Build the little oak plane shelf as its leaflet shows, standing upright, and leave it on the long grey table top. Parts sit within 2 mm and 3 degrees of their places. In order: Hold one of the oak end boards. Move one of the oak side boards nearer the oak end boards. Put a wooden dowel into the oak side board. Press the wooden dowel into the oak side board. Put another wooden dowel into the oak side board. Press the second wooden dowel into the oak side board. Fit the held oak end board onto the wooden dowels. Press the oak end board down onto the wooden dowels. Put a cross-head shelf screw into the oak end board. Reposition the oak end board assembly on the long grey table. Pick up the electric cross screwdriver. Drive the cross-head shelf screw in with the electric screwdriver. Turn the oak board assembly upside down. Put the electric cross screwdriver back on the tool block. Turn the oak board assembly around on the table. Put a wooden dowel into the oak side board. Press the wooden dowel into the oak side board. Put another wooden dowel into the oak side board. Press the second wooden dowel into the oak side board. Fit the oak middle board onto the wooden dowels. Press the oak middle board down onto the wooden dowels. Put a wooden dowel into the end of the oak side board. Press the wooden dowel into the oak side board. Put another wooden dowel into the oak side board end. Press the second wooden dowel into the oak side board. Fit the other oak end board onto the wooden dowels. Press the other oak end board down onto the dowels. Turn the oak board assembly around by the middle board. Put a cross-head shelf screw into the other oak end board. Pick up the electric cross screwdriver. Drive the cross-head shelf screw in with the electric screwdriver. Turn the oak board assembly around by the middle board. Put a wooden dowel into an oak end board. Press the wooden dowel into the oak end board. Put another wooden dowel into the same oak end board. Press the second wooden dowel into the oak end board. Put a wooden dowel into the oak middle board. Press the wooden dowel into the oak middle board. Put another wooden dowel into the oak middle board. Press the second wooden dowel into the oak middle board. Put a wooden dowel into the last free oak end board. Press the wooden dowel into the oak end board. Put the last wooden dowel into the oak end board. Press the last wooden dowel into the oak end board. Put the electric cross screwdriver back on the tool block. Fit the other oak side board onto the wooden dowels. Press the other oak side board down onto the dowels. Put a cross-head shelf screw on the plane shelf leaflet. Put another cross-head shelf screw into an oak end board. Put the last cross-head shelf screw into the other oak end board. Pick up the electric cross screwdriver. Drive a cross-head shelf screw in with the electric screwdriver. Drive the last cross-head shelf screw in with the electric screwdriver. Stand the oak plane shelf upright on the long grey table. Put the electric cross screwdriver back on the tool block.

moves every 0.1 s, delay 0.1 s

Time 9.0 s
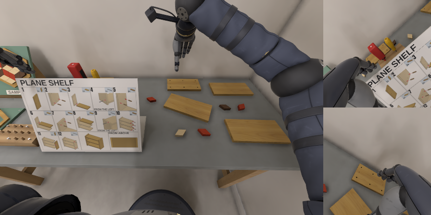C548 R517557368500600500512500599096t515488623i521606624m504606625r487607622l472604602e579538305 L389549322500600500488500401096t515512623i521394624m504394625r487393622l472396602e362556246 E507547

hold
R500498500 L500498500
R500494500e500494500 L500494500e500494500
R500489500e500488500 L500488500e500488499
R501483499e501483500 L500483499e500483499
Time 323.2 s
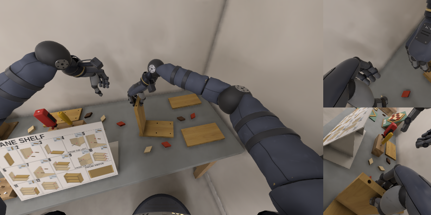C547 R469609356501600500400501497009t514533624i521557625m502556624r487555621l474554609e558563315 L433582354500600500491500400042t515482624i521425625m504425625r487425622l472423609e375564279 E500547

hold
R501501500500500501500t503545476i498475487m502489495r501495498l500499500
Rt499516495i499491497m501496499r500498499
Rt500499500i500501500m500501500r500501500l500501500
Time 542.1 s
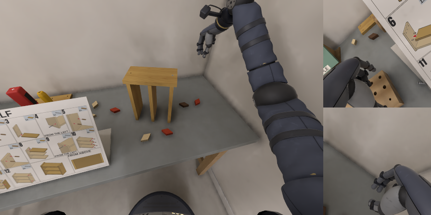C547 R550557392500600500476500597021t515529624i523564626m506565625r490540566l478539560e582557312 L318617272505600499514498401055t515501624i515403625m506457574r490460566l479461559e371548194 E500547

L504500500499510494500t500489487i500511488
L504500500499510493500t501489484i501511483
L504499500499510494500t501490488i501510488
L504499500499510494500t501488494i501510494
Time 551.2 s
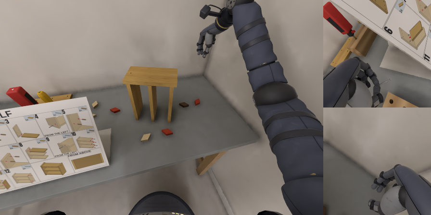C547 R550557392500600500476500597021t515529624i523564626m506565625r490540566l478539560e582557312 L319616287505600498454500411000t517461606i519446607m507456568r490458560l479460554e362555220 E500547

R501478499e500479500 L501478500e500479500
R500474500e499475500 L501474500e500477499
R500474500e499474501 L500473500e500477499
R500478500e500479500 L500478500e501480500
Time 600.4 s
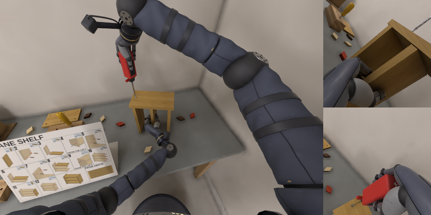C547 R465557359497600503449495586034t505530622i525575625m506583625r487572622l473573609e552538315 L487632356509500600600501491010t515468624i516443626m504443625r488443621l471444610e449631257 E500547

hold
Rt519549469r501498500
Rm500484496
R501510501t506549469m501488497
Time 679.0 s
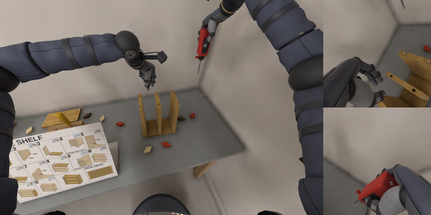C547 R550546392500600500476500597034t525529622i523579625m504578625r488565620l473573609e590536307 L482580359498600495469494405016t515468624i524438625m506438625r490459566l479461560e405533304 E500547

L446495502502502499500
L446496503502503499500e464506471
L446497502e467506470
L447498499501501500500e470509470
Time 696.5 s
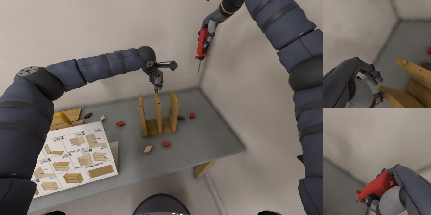C547 R550546392500600501476499597034t525529622i523579625m504578625r488565620l473573609e590536309 L494596373498599490474489404016t513469623i524438625m506438625r491460566l479461559e420546315 E500547

Lt504498501
L497528503t505498501
hold
Lt505498502
Lt505498502
Lt506499501
Lt506499501
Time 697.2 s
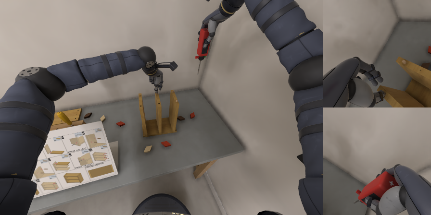C547 R550545392500600501476499597034t525529622i523579625m504578625r488565620l473573609e590536309 L494596374497599490474489404015t514468624i524438625m506438625r491460565l479461559e420547315 E500547

L497526503
L498512502t506499501e497500499
L498495500e498491499
L498475500
L494459497t501500500
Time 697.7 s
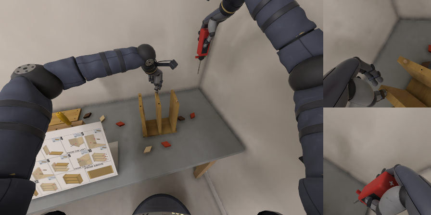C547 R550546391500600500476500597034t525529622i523579625m504578625r488565620l473573609e590536306 L494594371496599488474487404014t519467625i524438625m506438625r490460566l479461559e420544312 E500547

L475464491503502499500t497501499
L456479487504503499500t496501499
L446489489503503499500e452499477
L444493491503504499500t498501500e453499473
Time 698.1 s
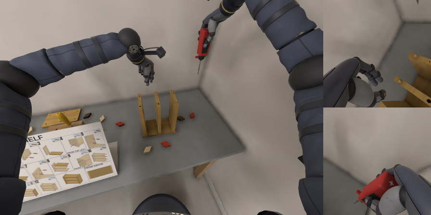C547 R549546392500600500476500597034t525529622i523579625m504578625r488565620l473573609e590536307 L480581369497600493472492404015t516468625i524438625m506438625r490460566l479461559e408540308 E500547

L446494490503504499500
L448493488503504499500
L448494487502503499500
L447496486502503499500
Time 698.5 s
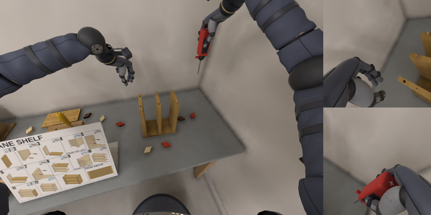C547 R550546392500600500476500597034t525529622i523579625m504578625r488565620l473573609e590536307 L457578364499600498466497406016t515469625i524438625m506438625r490460566l479461559e388541294 E500547

L446500486e468507463
L446502486501501499500e472505462
L448504485
L449507483500499500500
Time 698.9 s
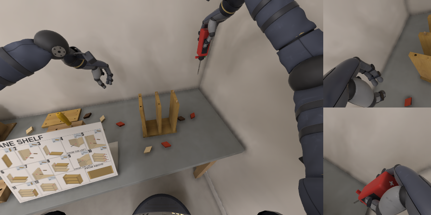C547 R550546392500600500476500597034t525529622i523579625m504578625r488565620l473573609e591536307 L433578358500600500464500407016t515469625i524438625m506438625r490460566l479461559e374544278 E500547

L449508483500498501500
L448508482500498500500
L448508483499498500500
L448507483
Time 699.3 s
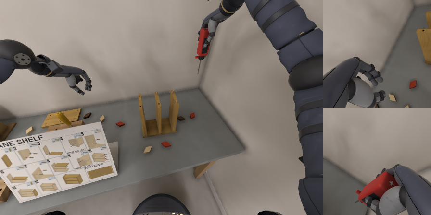C547 R550546392500600500476500597034t525529622i523579625m504578625r488565620l473573609e590536307 L410582351500600500466500406016t515469625i524438625m506438625r491460566l479461559e365548261 E500547

L449508483500499500500
L449508483500498500500
L449508483
L449508483500499500500
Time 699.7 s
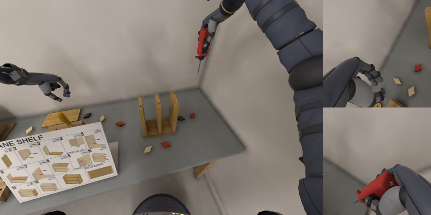C547 R550546392500600500476500597034t525529622i523579625m504578625r488565620l473573609e590536307 L387585343500600500468500405016t515469625i524438625m506438625r491460566l479461559e362551246 E500547

L448508483500498500500
L448508483
L449508483500499500500
L449508483500498501500
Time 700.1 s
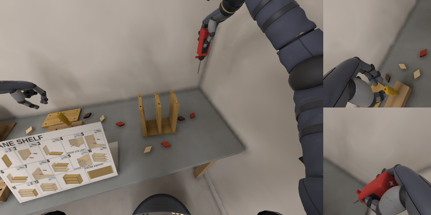C547 R550546392500600500476500597034t525529622i523579625m504578625r488565620l473573609e590536307 L364589336500600500470500405016t515469625i524438625m506438625r490460566l479461559e361551237 E500547

L449507483
L448508482500499500500
L448509482500498500500
L450510482500497500500
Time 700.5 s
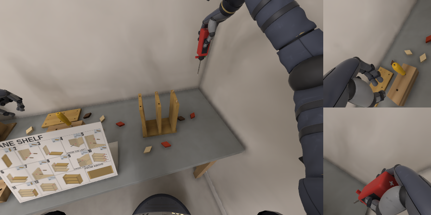C547 R550546392500600500476500597034t525529622i523579625m504578625r488565620l473573609e590536307 L341592329500600500472500404016t515469625i524438625m506438625r490460566l479461559e361551233 E500547

L453513479500496500500
L456517474500494501500
L462521469499491501500
Re500500500 L468526465500489501500e501504483
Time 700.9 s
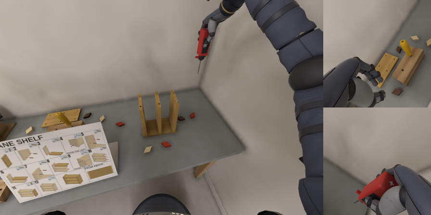C547 R550546392500600500476500597034t525529622i523579625m504578625r488565620l473573609e590536307 L321599318500600500480500402016t515469625i524438625m506438625r490460566l479461559e361551233 E500547

L474529462500487500500
L478531461500486500500
L480533460500485500500
L481533461500485500500
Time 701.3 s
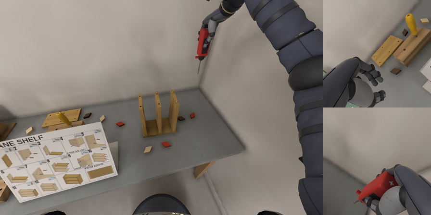C547 R550546392500600500476500597034t525529622i523579625m504578625r488565620l473573609e590536307 L310612302500600500500500400016t515469625i524438625m506438625r490460566l479461559e361553224 E500547

L481533460500485501500
L481532461500485501500
L481532461500485500500
L480533460500485500500
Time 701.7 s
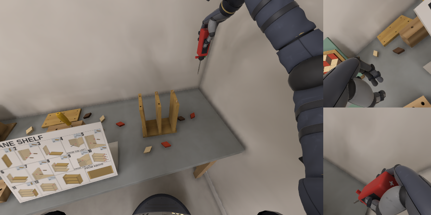C547 R550546392500600500476500597034t525529622i523579625m504578625r488565620l473573609e590536307 L301627285500600500523500403016t515469625i524438625m506438625r490460566l479461559e363553215 E500547

L480533460500485500500
L480531461500486501500e503520492
L483527466500488501500e505524491
L487523473500490500500e504524495
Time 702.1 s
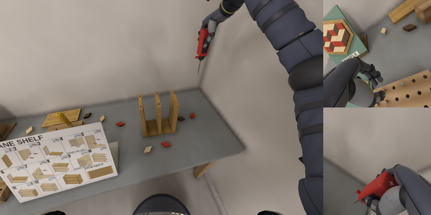C547 R550546392500600500476500597034t525529622i523579625m504578625r488565620l473573609e590536307 L293641267500600500544500410016t515469625i524438625m506438625r490460566l479461559e364559212 E500547

L492513484500494500500
hold
hold
hold
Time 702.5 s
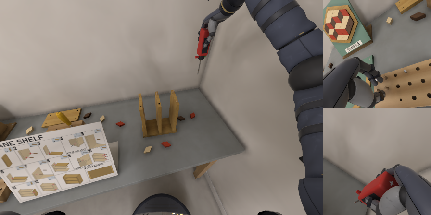C547 R550546392500600500476500597034t525529622i523579625m504578625r488565620l473573609e590536307 L290646262500600500550500413016t515469625i524438625m506438625r490460566l479461559e365565210 E500547

L500506500
L500514499e503514503
L500516500e504520503
L500515500e505518503
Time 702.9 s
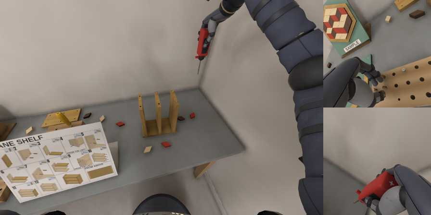C547 R549546392500600500476500597034t525529622i523579625m504578625r488565620l473573609e590536307 L290650262500600500550500413016t515469625i524438625m506438625r490460566l479461559e365568211 E500547

L500509500
hold
hold
hold
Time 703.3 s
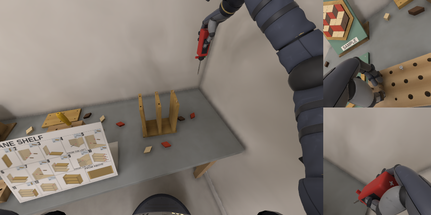C547 R550546392500600500476500597034t525529622i523579625m504578625r488565620l473573609e590536307 L290653262500600500550500413016t515469625i524438625m506438625r491460566l479461559e366574213 E500547

Lt500495500i500504500m500503501
Lt500494500i500505500m500504501
Lt500494500i500505500m500505500
Lt500495500i500505500m500506500
Lt500495500i500505500m500506500
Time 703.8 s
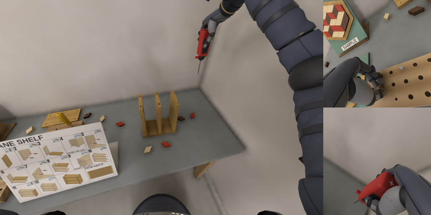C547 R550546392500600500476500597034t525529622i523579625m504578625r488565620l473573609e591536307 L290653262500600500550500413006t515463625i524442625m506442626r490460566l479461559e366573213 E500547

Lt500495500i500506500m500506500
Lt500497499i500502499m500502499
Lr500500499l500500499
Li499500499
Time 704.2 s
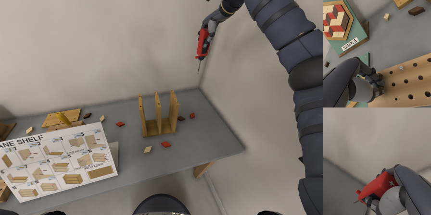C547 R550546392500600500476500597034t525529622i523579625m504578625r488565620l473573609e590536307 L290653262500600500550500413000t515460625i524447626m507448626r491460566l479461559e366573213 E500547

Lr500500498l500500498
hold
hold
hold
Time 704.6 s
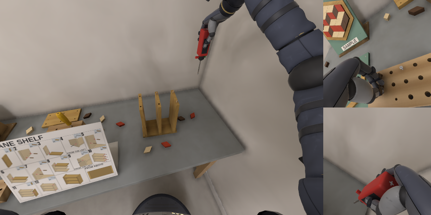C547 R550546392500600500476500597034t525529622i523579625m504578625r488565620l473573609e590536307 L290653262500600500550500413000t515460624i524445625m507447625r491460564l478461557e366573213 E500547

hold
hold
L500496499
L500492499
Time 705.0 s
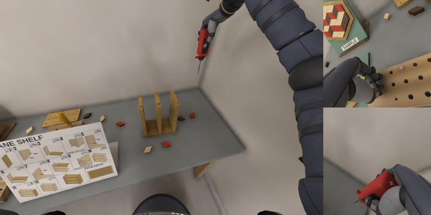C547 R550546392500600500476500597034t525529622i523579625m504578625r488565620l473573609e590536307 L290653262500600500550500413000t515460624i524445625m507447625r491460563l478461557e366573213 E500547

L500490499e501497494
L501489500e501498493
L501485500
L501479501
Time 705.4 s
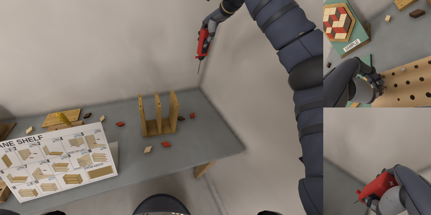C547 R550546392500600500476500597034t525529622i523579625m504578625r488565620l473573609e590536307 L290649262500600500550500413000t515460624i524445625m507447625r491460563l478461557e367572210 E500547

L505471509500504500500
L511465520500508500500
L515465530500511500500
L519468537500514500500e496483507
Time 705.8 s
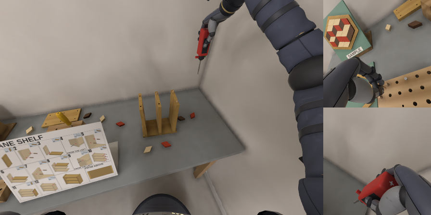C547 R550546392500600500476500597034t525529622i523579625m504578625r488565620l473573609e590536307 L292637267499600500545500411000t515460624i524445625m507447625r491460563l478461557e366565207 E500547

L520469540500515500500
L520470540500515499500
L520469539500515499500
L520469539500515500500
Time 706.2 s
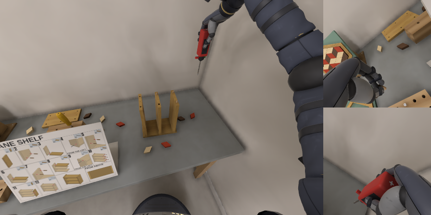C547 R550547392500600500476500597034t525529622i523579625m504578625r488565620l473573609e591536307 L301623283499600500524500403000t515460624i524445625m507447625r491460563l478461557e364559211 E500547

L520469539500515500500
L520469540500515500500
L520469539500515500500
L521470539500515499500
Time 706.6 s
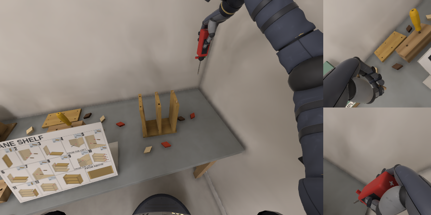C547 R550547392500600500476500597034t525529622i523579625m504578625r488565620l473573609e591536307 L310609301499600500501500400000t515460624i524445625m507447625r491460563l478461557e362556221 E500547

L525471537500514499500
L530473535500512500500
L537478530500510500500
L543482525500507500500
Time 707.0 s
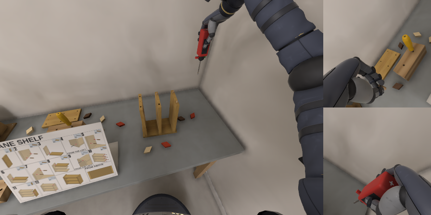C547 R550547392500600500476500597034t525529622i523579625m504578625r488565620l473573609e591536307 L321597318500600500480500402000t515460624i524445625m507447625r491460563l478461557e361553233 E500547

L548487520501504500500
L550490516501503500500
L551492514
L552493514500501499500
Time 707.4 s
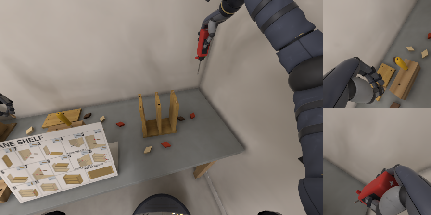C547 R550547392500600500476500597034t525529622i523579625m504578625r488565620l473573609e591536307 L341591328499600500472500404000t515460624i524445625m507447625r491460563l478461557e361553233 E500547

L552493514500501499500
L551493514500502499500
L551493514
L552493514500501500500
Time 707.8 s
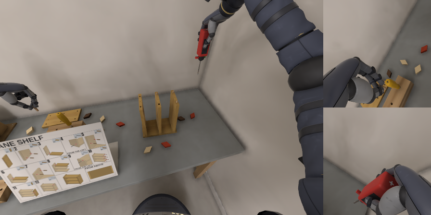C547 R550547392500600500476500597034t525529622i523579625m504578625r488565620l473573609e591536307 L364588334500600500470500405000t515460624i524445625m507447625r491460563l478461557e361552234 E500547

L552492514500502500500
L552493514
L552493514500502499500
Re499500500 L551493514e504492527
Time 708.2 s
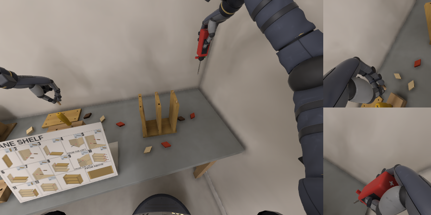C547 R550547392500600500476500597034t525529622i523579625m504578625r488565620l473573609e591536307 L387585341499600500468499405000t515460624i524445625m507447625r491460563l478461557e361551243 E500547

L551493513500501500500
L551491514501502500500
L552493514
L552493514500501500500
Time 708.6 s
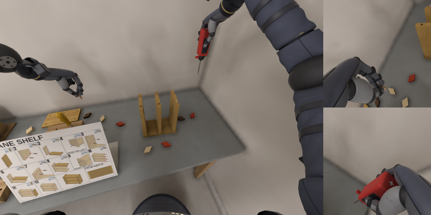C547 R550546392500600500476500597034t525529622i523579625m504578625r488565620l473573609e590536307 L410581347500600500466500406000t515460624i524445625m507447625r491460563l478461557e364546256 E500547

L552493513500501500500e515487535
L552494512e518486535
L553495509e521489536
L553497505e523488534
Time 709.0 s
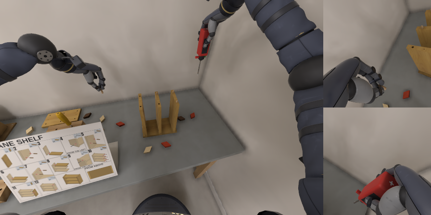C547 R550546392500600500476500597034t525529622i523579625m504578625r488565620l473573609e590536307 L433578353500600500465500406000t515460624i524445625m507447625r491460563l478461557e371541272 E500547

L553500501
L553502498501498500500
L554504495501497500500
L553506492500497500500
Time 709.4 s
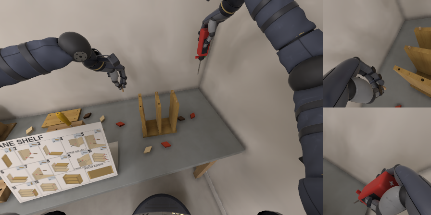C547 R550546392500600500476500597034t525529622i523579625m504578625r488565620l473573609e590536307 L457578355500600500466500406000t515460624i524445625m507447625r491460563l478461557e382537287 E500547

L553507491500496500500e535491529
L553506491500496500500e539490528
L553506491500497500500e541492526
L549509491500497499500e541496523
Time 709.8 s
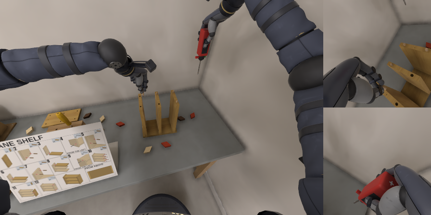C547 R550546392500600500476500597034t525529622i523579625m504578625r488565620l473573609e590536307 L481581351499600500471500404000t515460624i524445625m507447625r491460563l478461557e398533300 E500547

L533519493
L515527496501499500500
L503519498
hold
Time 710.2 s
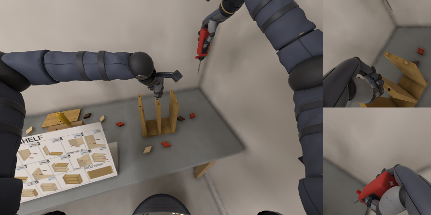C547 R549546392500600500476500597034t525529622i523579625m504578625r488565620l473573609e590536307 L496589349499600500474500403000t515460624i524445625m507447625r491460563l478461557e410535307 E500547

hold
hold
hold
L500500500
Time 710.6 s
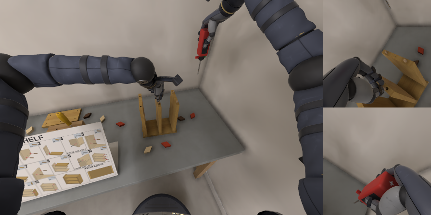C547 R550546392500600500476500597034t525529622i523579625m504578625r488565620l473573609e591536307 L496590349500600500474500403000t515460624i524445625m507447625r491460563l478461557e410536308 E500547

L500501500
L500502499
L501502498
L501501498
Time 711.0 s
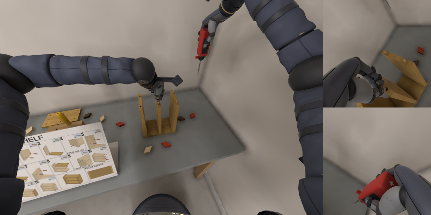C547 R550546392500600500476500597034t525529622i523579625m504578625r488565620l473573609e590536307 L496591349500600500474500403000t515460624i524445625m507447625r491460563l478461557e410536308 E500547

hold
hold
hold
L499500500
L499500500
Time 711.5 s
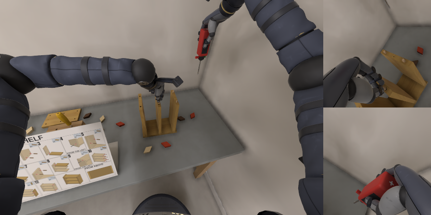C547 R550546392500600500476500597034t525529622i523579625m504578625r488565620l473573609e590536307 L496591348500600500474500403000t515460624i524445625m507447625r491460563l478461557e411536308 E500547

L499501500
L499502500
L500503499
L500502499
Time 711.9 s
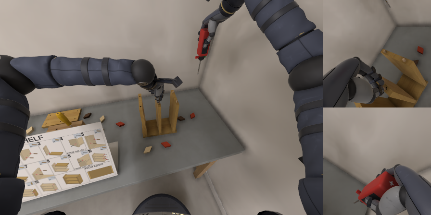C547 R550546392500600500476500597034t525529622i523579625m504578625r488565620l473573609e590536307 L496592349500600500474500403000t515460624i524445625m507447625r491460563l478461557e410536308 E500547

L500501498
L500501498
L500502499
L500503499499500500500
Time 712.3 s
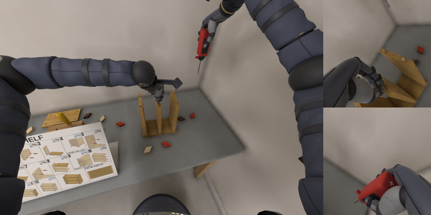C547 R550546392500600500476500597034t525529622i523579625m504578625r488565620l473573609e590536307 L496593348500600501474500403000t515460624i524445625m506447625r491460563l478461557e410537308 E500547

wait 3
L500501499m500499500
Lt500503500i500498500m500496500r499500501l500500501
Lt500507500i500494500m500492501r499500502l500500502
Lt500508500i500494500m500491501r500500502
